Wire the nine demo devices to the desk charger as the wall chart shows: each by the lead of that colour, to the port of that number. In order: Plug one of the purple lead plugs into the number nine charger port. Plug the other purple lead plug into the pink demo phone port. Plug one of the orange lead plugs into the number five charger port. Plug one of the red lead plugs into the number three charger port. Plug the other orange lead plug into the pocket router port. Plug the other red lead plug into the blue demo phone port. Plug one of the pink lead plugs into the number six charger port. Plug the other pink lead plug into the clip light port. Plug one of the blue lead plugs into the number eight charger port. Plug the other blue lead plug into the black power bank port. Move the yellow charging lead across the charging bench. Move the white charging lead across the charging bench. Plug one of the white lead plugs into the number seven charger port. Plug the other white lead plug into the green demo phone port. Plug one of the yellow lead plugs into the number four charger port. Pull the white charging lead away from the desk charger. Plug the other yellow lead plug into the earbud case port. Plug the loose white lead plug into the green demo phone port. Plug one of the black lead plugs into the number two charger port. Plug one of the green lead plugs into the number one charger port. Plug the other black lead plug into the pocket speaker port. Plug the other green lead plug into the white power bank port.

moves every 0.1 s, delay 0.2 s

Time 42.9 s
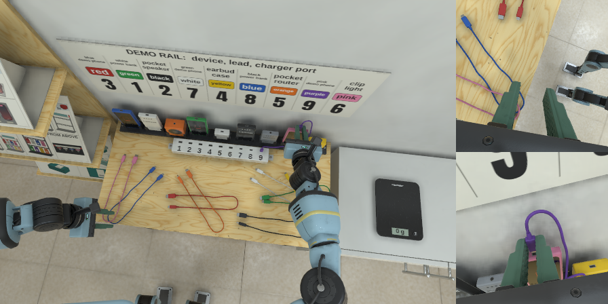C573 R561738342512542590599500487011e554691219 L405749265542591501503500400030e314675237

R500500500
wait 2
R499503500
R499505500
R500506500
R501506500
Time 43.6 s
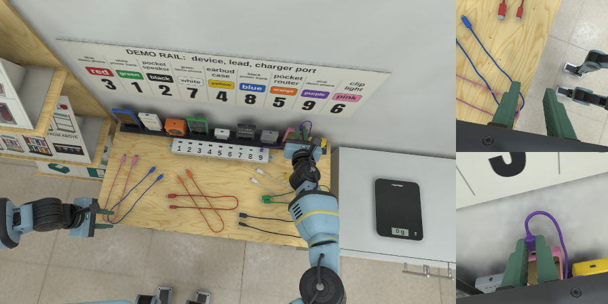C573 R561738342512542590599500487011e554691219 L405749265542591501503500400030e314675237

R501506500
R501508500
R501509501
R501509501
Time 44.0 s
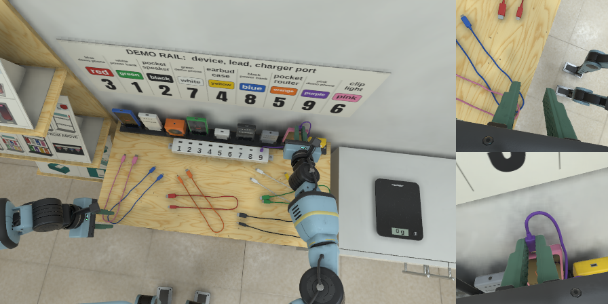C573 R561739342511541591599500487011e554693219 L405749265542591501503500400030e314675237

R500509501
R500510501
hold
hold
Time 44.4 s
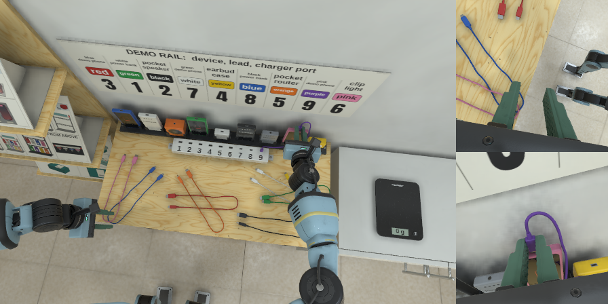C573 R561740342512540591599500487011e554694219 L404749265542591501503500400030e314675237

hold
R500511501
R500513501
R500513501
R500513501
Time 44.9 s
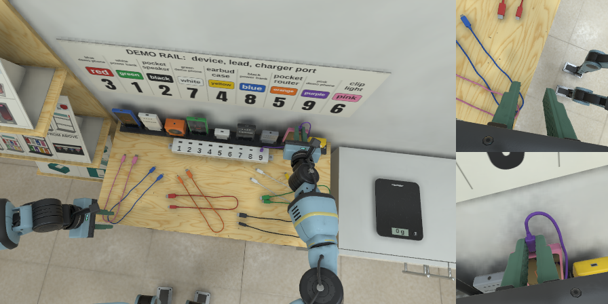C573 R561740342512540591599500487011e554695219 L404749265542591501503500400030e314675237

R500512501
R500513501
R500514501498500500500
hold
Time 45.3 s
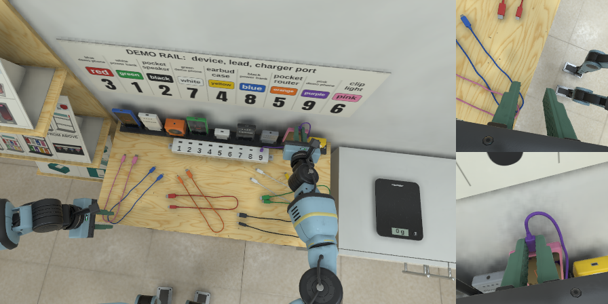C573 R561741342512540591599500487011e554696219 L404749265542591501503500400030e314675237

R500515501
hold
hold
R501505502498500500500
R500507501497500500500
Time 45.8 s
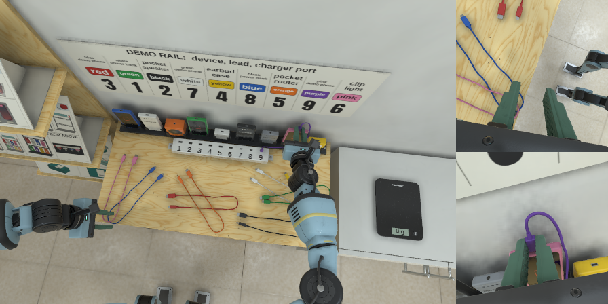C573 R561741342512539591599500487011e554697218 L404749265542591501503500400030e314675237

R500505501
R500502501
hold
hold
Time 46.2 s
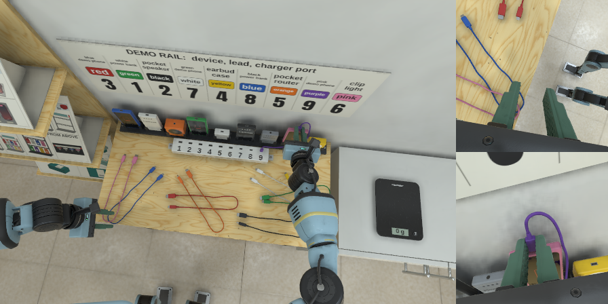C573 R561741342512540591599500487011e554695219 L405749265542591501503500400030e314675237

hold
R500501501
R500501501500500500512
hold
hold
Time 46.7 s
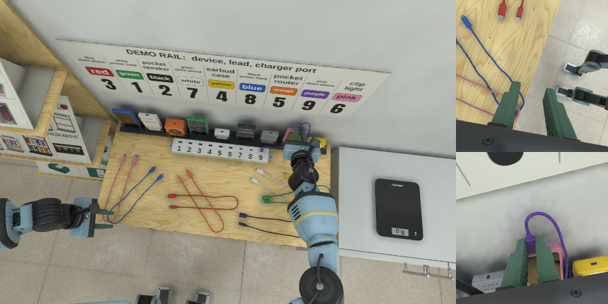C573 R561741342512541590599500487011e554694219 L405749265542591501503500400030e314675237

R500499500
hold
hold
hold
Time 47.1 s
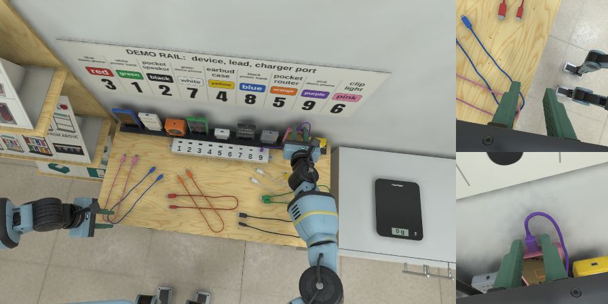C573 R561741342512541590599500487023e554694219 L405749265542591501503500400030e314675237

hold
R498497486
R496493470499501501500
R493489457499505506500
R487489450498511512500
